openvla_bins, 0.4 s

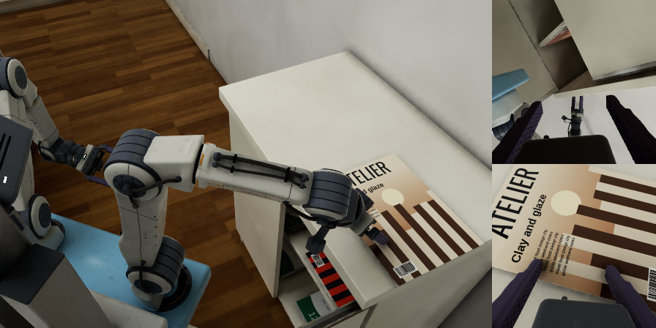R 240 120 794, 49 31 82, 58 59 -56, 80. L -339 23 1123, 94 28 -19, 33 -89 31, 80. Camera 1540, -2 -68 -73

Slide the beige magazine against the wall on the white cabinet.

135 99 157 129 129 127 255 128 128 128 128 128 128 255
